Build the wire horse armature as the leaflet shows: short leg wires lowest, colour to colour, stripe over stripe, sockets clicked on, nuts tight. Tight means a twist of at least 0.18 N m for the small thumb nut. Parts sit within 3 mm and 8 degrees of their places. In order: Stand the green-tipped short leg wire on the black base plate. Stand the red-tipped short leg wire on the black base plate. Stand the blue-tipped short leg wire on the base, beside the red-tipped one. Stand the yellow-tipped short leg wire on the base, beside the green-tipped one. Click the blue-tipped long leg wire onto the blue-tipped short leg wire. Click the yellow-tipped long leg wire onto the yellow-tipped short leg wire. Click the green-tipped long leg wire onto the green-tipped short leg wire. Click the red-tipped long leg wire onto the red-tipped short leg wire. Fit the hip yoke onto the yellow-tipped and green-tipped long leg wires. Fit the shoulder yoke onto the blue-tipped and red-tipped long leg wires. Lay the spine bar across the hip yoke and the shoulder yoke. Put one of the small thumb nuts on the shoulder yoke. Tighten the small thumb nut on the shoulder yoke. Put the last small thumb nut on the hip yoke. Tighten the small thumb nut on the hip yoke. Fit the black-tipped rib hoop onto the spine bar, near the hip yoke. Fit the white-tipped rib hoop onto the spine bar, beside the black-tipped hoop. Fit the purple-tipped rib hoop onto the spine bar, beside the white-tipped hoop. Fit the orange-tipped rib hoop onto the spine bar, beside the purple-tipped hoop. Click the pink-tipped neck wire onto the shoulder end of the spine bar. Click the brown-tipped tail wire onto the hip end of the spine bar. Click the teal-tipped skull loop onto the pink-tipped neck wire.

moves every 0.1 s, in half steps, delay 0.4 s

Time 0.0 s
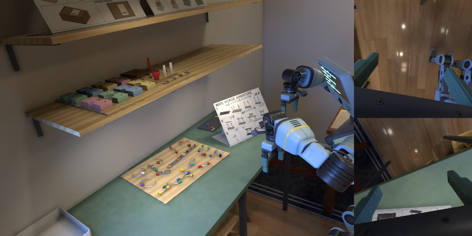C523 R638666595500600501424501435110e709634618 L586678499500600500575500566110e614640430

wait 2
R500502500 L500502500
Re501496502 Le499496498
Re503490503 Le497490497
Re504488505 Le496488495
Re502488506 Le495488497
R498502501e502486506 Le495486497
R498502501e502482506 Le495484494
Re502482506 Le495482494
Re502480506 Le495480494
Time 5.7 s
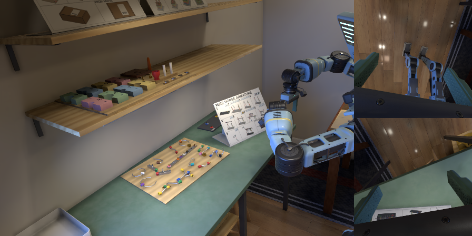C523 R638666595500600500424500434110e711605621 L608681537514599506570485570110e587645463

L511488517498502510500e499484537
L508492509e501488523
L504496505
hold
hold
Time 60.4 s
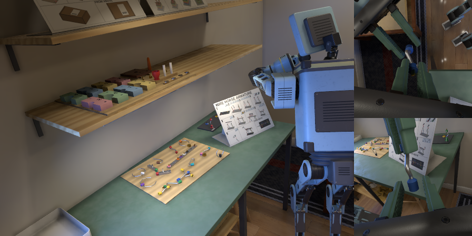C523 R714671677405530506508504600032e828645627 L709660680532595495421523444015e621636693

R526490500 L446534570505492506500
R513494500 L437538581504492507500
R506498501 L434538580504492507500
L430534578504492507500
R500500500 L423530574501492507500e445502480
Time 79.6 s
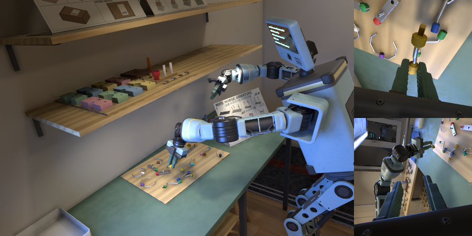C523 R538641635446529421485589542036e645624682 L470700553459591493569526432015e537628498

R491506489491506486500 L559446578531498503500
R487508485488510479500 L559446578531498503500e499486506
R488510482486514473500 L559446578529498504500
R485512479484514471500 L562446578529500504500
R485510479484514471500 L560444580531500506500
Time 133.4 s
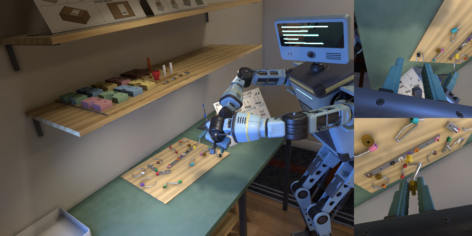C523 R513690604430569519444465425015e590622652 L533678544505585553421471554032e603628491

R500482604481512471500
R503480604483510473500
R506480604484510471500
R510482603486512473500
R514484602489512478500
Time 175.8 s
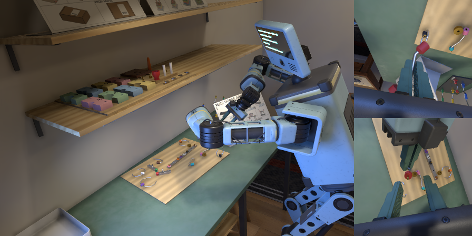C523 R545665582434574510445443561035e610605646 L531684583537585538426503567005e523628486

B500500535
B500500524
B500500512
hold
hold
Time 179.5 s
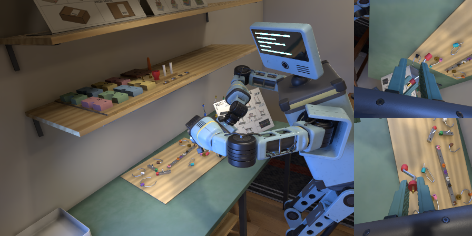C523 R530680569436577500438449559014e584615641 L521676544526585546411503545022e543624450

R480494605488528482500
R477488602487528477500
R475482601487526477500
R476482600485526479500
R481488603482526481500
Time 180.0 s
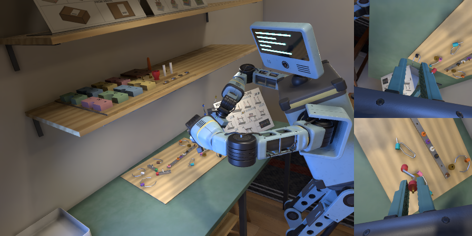C523 R526684601449586509454464581014e596618658 L521675544526585546411503545022e543624450

R484492604480524482500e520504518
R487496607482524484500
R488496605482524484500
R490496604483524486500
R496500605483524486500
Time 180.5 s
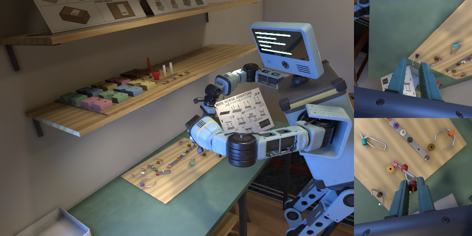C523 R520681629469595505471485594014e603619665 L521675543526585546411503545022e543624450

R502498607486524486500
R512498606490526488500
R523496603494526489500
R534498601497526490500
R544496601501526489500
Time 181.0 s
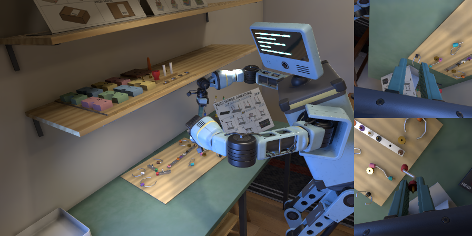C523 R518680657484598494492505600014e604622667 L521675543526585546411503545022e543624450

R553496599505526488500
R559496597507526489500
R562496594508526491500
R557500585508524491500
R547508570506520492500
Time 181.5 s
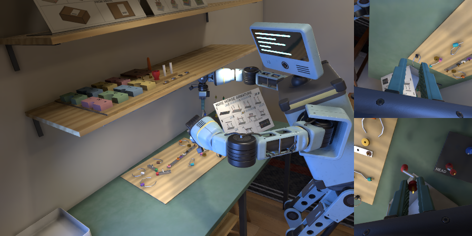C523 R526679685493599493517508598014e604624667 L521675544526585546411503545022e543624450

R530518545506512495500
R514526520503504497500
R504524505
hold
hold
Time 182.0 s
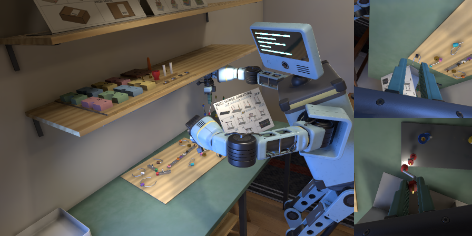C523 R540680707500600500537500593014e608625670 L521675544526585546411503545022e543624450

hold
R500502500
R499504498
R499506498
R499506498501498502500
R499508498
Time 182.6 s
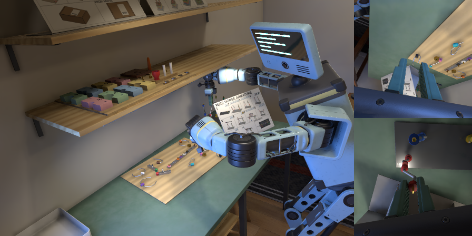C523 R541683708500600501538499593014e608627670 L521675544526585546411503545022e543624450

R500510500
R500512500
R500512500
R500512500
R500510500
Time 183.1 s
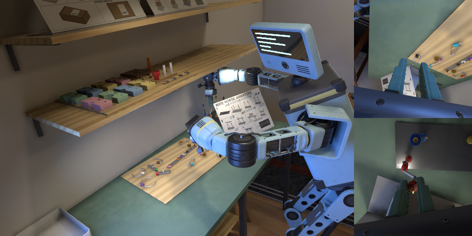C523 R541685708500600501537499593014e609627671 L521675544526585546411503545022e543624450

R500512500
R500512500
R500516500
R500520500
R500524500
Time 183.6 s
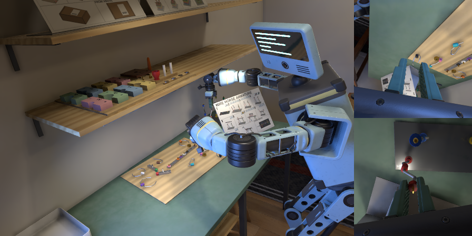C523 R541688708500600501537499593014e609629671 L521675544526585546411503545022e543624450

R498502501
hold
hold
hold
hold
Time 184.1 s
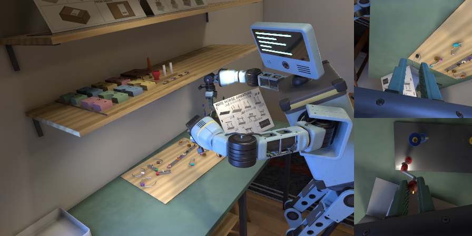C523 R541689708499600501537499593015e609629671 L521675543526585546411503545022e543624450

R498500501498500501517
hold
R500500500
hold
R500494500
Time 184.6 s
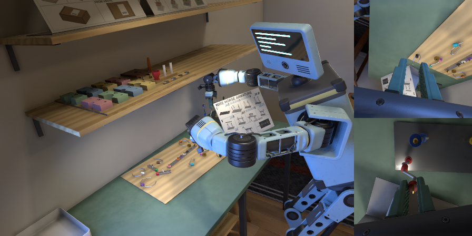C523 R541689708500600501537499593014e609629671 L521675543526585546411503545022e543624450

R500480500
R500468500
R502460499
R502462499
R502470499
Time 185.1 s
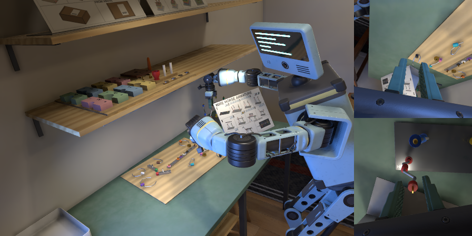C523 R541688708499600501537500593031e609629671 L521675544526585546411503545022e543624450

R500482500
hold
hold
R500500500
hold
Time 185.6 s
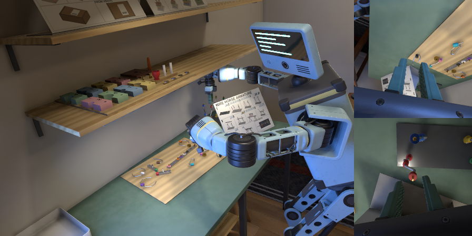C523 R541679708499600501537500593031e610625671 L521675543526585546411503545022e543624450

B500501501
B502506505
B506513512
B509521518
B511527524
B512531527
B513533529
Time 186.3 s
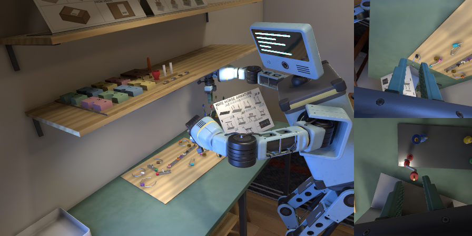C523 R540678707499600500537500593031e608624669 L520675542525585546410503544022e543624449

B513533529
B512530527
B511526524
B508520518
B505513512
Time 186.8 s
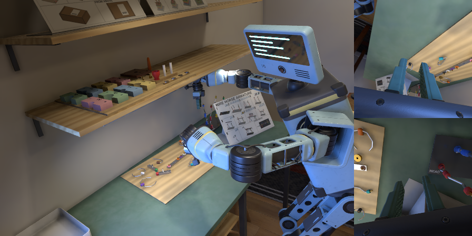C523 R516678684499600501528500596031e587624653 L511675518521585548407503536022e541624427

B502506505
B504505505
B509511512
B516519521
B521527528
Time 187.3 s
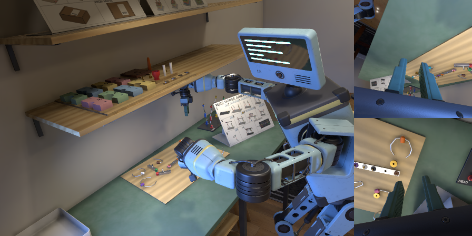C523 R497678663499600501521499598031e570624637 L504675497518585550404503529022e542624408

B524531532
B525533534
B524531532
B521527528
B516521522
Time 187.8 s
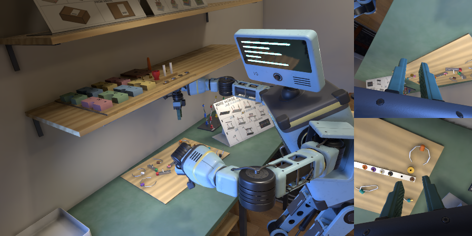C523 R481678648499600500515500599031e556624626 L499675482514585551403503523022e542624396

B510513514
hold
hold
hold
hold
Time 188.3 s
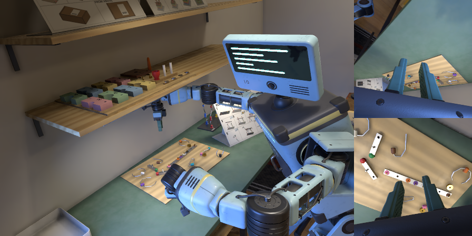C523 R454678615499600501504499600031e531624602 L489676452509585552401503512022e542624372

hold
hold
hold
hold
hold
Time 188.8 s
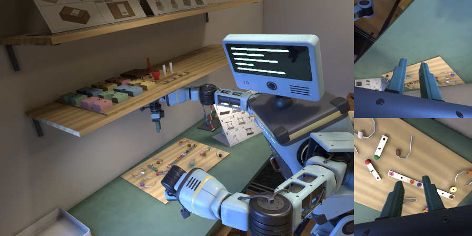C523 R453678613499600500503500600031e529624601 L490675451508585552401503511022e542624371

hold
R498510488501508502506
R494524477502516506500
R491538464504524507500
R488544458505530509500
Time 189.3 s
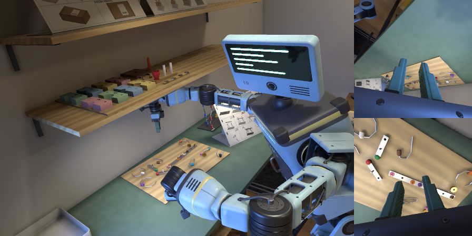C523 R452678613499600500503500600031e529624600 L489675451508585552401503511022e542624371

R487546453505534509500
R486546452503534510500
R488548451503532510500
R489548452503532510500
R487548453503534510500
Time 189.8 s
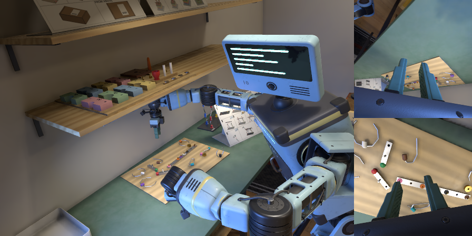C523 R450685606494600504520498598037e531627603 L489675451508585552401503511022e542624371

R487548453506534511500
R487546453506534511500
R487546453503532510500
R489544462502528509500
R493542472504522507500
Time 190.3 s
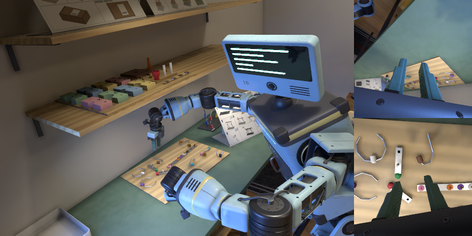C523 R448697594487599509546498589037e530631602 L489675451508585552401503511022e542624371

R493536488504512505500
R493530498501504502500
R497516503
hold
hold
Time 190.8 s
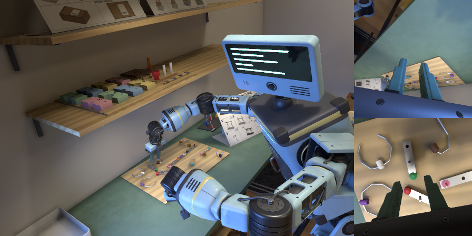C523 R445710582482597518571500571037e526636595 L489675451508585552401503511022e542624371

hold
R494518508
R489536515
R488550517499498498500
R487550516
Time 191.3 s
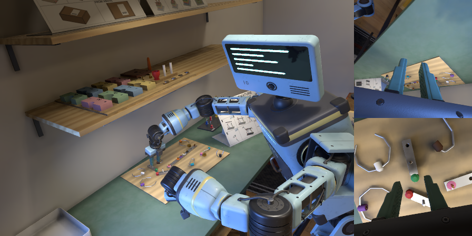C523 R444714582482597519572500569037e525638593 L489675451508585552401503511022e542624371

R492542512
R494530505
R497514503
hold
hold
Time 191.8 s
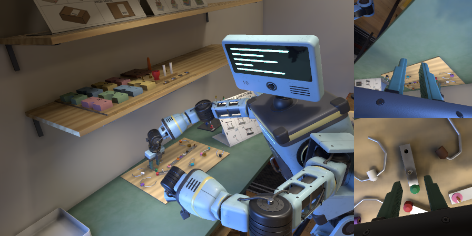C523 R442724585483597518571500570037e523644589 L489675451508585552401503511022e542624371

hold
R500500500501500502462
hold
hold
hold
hold
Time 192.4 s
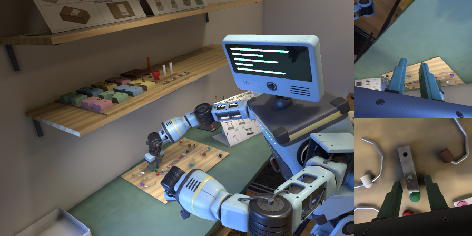C523 R441728586482597518571500570037e522647587 L489675451508585552401503511022e542624371

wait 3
R500476500
R500450503
R503424516498506501500
R507412531500510500500
R510406544501514502500e515446537
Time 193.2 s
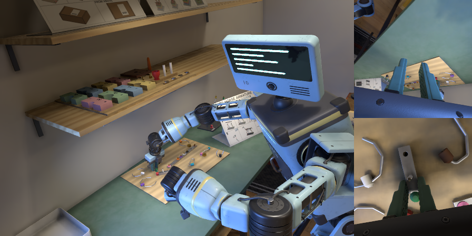C523 R441728586482597518571500570017e523647587 L489675451508585552401503511022e542624371

R512410549503516503500e516448536
R512412555503518503500e518454532
R512412555501518502500e518458524
R510412554501518502500
R512414552504518502500
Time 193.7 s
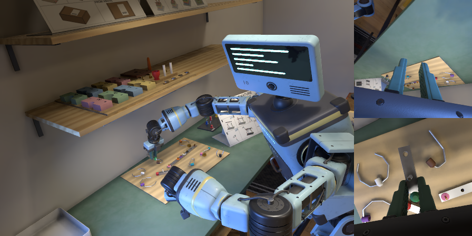C523 R442708592482596520576501565017e526636595 L489675451508585552401503511022e542624371

R511426545504514502500
R508436538503512503500
R506454529501510502500
R502470519
R502486509502502499500
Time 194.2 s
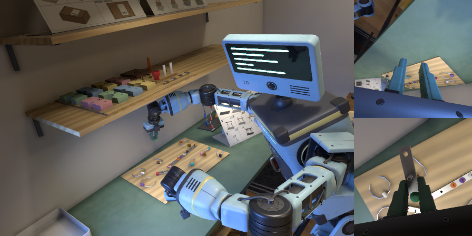C523 R445684606483595525586501552017e531624602 L489675451508585552401503511022e542624371

hold
hold
hold
B499498499
B495493495
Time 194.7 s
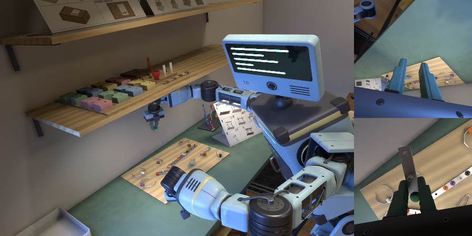C523 R446673613484595528589502546017e532620603 L489675451508585552401503511022e542624371

B489487490
B482480484
B477474480
B474470477
B472468475
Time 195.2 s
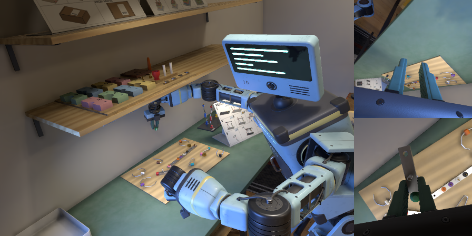C523 R448673616485595529589501545017e533620605 L490676453509585552401503512022e542624372

B471467474
B472467474
B473469476
B476473479
B481478482
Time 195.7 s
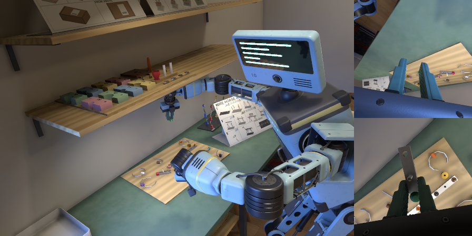C523 R472673645487595529593501537017e554620625 L500675480513585551402503520022e545624392

B487484487
B492491493
B497496497
B498495497
B496490493
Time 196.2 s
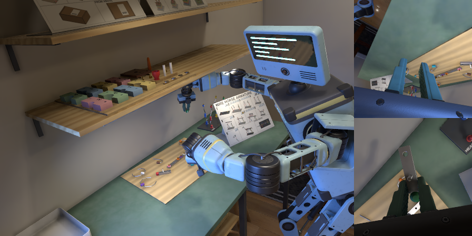C523 R497673672489595530595502530017e579620646 L512675504517585550404503528022e550624415

B492483488
B489476484
B487471482
B485469480
B484467478
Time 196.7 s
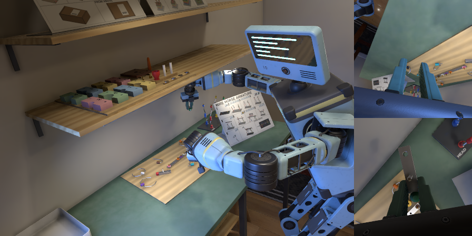C523 R501673676490595531596501528017e584620651 L513676508518585550405503530022e551624421

B484465477
B484465477
B484467478
B486470480
B488474482
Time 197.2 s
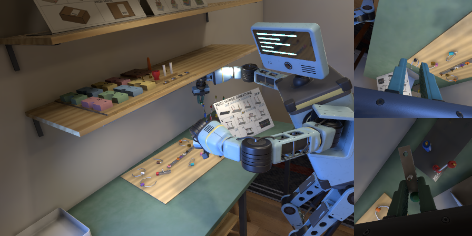C523 R525673703492595531598501520017e603620669 L524675535522585548407503537022e553624441

B490478485
B492483489
B495489493
hold
hold
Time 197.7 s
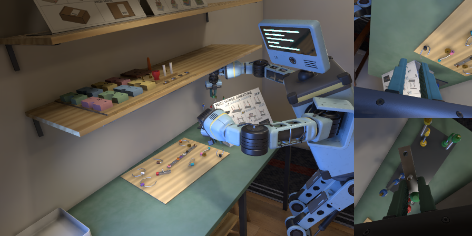C523 R549673727494595532599502513017e625620687 L535675560525585546410503544022e557624465

hold
R503500503500492500500 B500499500
R509500508499482498500
R513500513497474500500
R513500513497468500500
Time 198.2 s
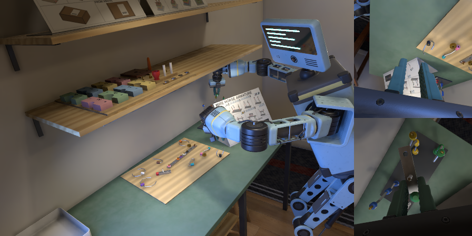C523 R554673732495595532599501511017e632620693 L538675565526585546411503546022e559624471

R515500511499466498500
R515500511497466497500
R514502514497464497500
R514502514499464498500
R516500513499466498500
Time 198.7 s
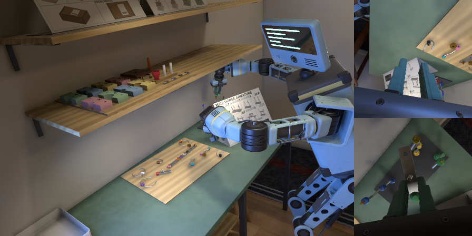C523 R557673735490595529595501532017e636621695 L538675565526585546411503546022e559624472

R515500511497466497500
R516500513497466497500
R515502511499466498500
R512508511499470498500
R509518508499478498500
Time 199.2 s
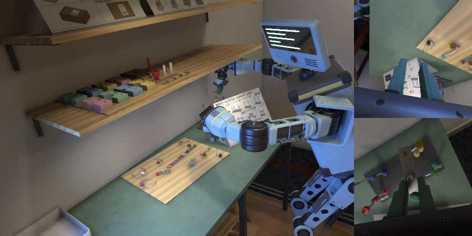C523 R560673738484596523581499558017e642622698 L538675565526585546411503546022e559624472

R507524505499488498500
R503526500
R500518500
hold
hold
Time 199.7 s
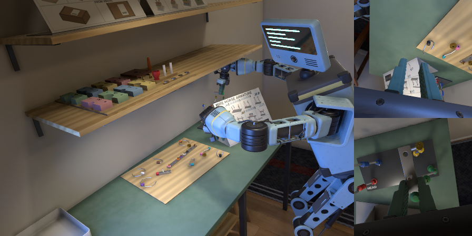C523 R564676741481597516561499579017e645624700 L538675565526585546411503546022e559624472

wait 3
R501500504
R502500509
R502502512500500503500
R500502510
R502502512
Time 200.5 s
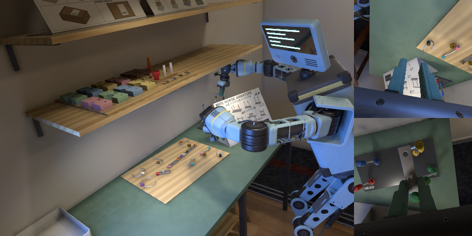C523 R564679741481597516561499579017e645625700 L538675565526585546411503546022e559624472

R502502512
R502502512
R502502512
R502502512500502500500
R502502512
